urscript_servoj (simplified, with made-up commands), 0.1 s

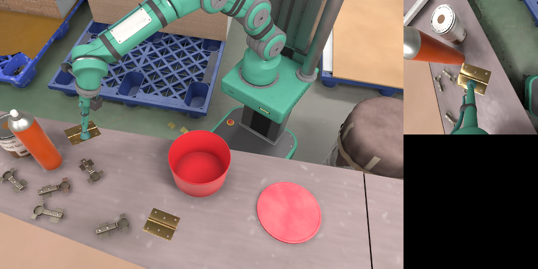R joints 19 32 11 66 -19 61 -134, 761 -257 1006, 30 -15 -94, -94 -19 -27, 0. Torso joints 539. Camera 981 400 1868, -45 -34 -82, -61 79 1
servoj([0.3356, 0.5597, 0.1880, 1.1443, -0.3397, 1.0626, -2.3404])
rq_move(255)
set_torso([0.539])

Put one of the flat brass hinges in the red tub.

servoj([0.3322, 0.5479, 0.1872, 1.1508, -0.3406, 1.0655, -2.3385])
